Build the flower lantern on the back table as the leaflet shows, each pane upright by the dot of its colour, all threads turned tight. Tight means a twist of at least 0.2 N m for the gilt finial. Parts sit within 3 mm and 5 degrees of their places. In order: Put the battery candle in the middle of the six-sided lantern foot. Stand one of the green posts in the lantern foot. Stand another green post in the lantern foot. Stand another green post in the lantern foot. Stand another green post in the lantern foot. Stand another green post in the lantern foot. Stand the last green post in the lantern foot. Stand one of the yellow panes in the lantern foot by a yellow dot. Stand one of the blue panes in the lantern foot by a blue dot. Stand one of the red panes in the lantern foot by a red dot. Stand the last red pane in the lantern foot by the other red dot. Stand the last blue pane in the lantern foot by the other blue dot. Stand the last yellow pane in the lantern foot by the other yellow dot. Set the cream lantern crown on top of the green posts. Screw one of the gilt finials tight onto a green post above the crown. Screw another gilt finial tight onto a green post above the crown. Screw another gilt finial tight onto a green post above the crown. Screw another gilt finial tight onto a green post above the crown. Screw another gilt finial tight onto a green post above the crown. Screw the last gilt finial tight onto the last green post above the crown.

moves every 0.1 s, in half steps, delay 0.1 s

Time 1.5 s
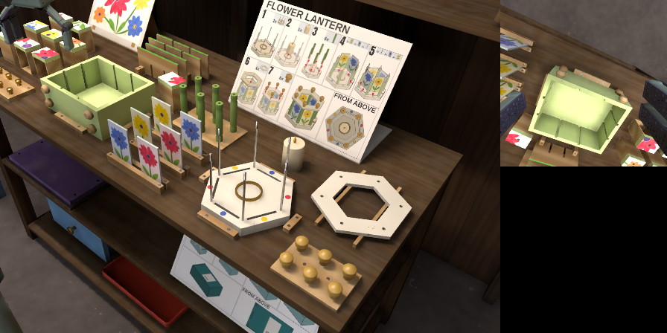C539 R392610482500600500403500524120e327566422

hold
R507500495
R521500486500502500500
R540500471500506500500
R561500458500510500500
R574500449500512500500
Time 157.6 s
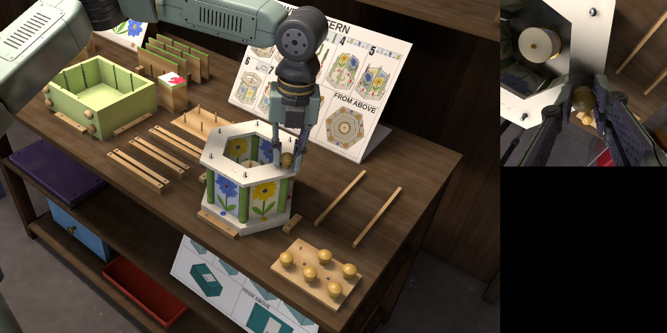C539 R523633423500600500600500493023e437570450

R501500499500616500500
R501500499500620500500e506532508
R500500500500620500500
R500500500500620500500
R499500499500622500500
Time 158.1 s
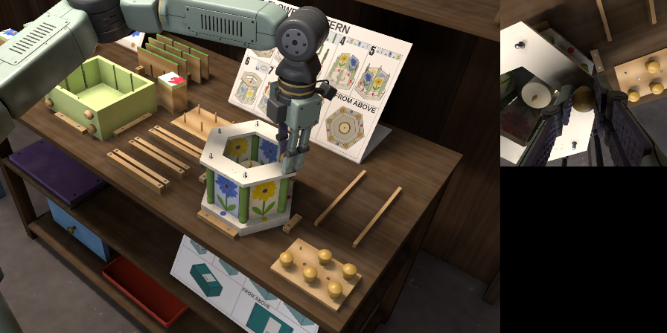C539 R523633423500600500542500409023e438576451

R499500499500620500500
R499500499500622500500
R499500499500620500500
R500500500500622500500
R500500500500622500500
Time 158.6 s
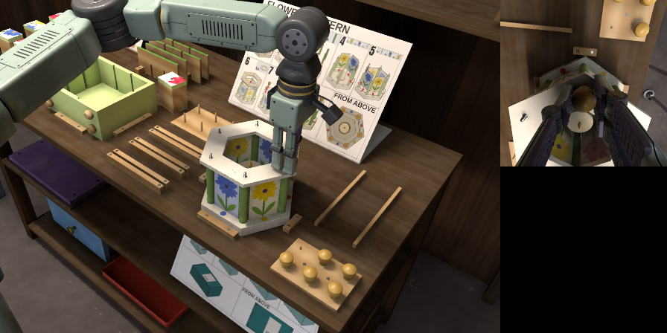C539 R524633422500600500437500422023e439581452

R499500501500622500500
R499500501500620500500
R499500501501618499500
R499500501501622499500
R499500501500620500500
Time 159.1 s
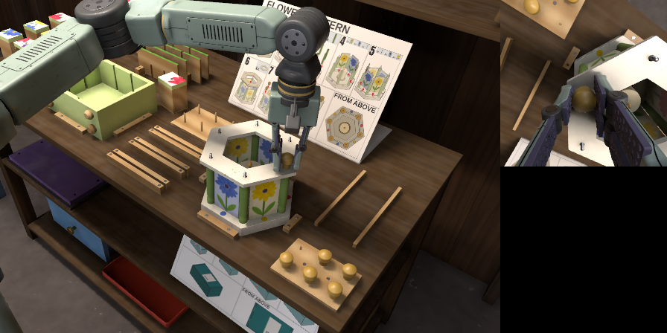C539 R523633422500600500402500522023e439585453

R499500501500622500500
R499500501500622500500
R501500501500620500500e501520501
R501500501500620500500
R501500501500612500500
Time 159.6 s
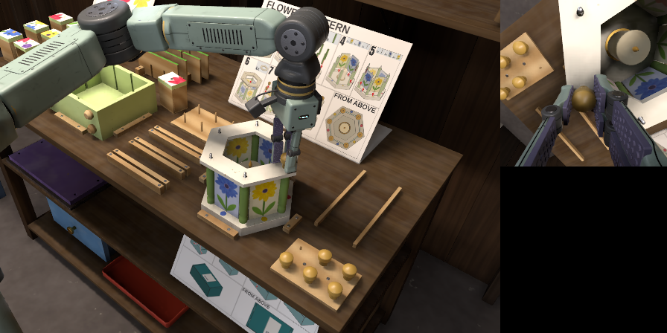C539 R523633422500600500477500597023e440588453

R500500500500570500500
R500500500500526500500
hold
hold
R500500500500500500510
R500500500500500500509
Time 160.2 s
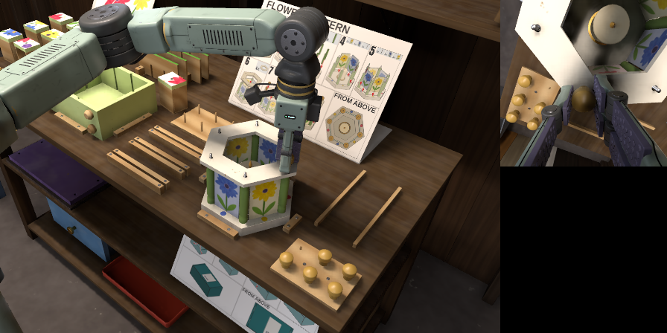C539 R523633423500600500519500598023e440590453

hold
hold
R500500500500492500500
R501500499500450500500
R501500499500406500500
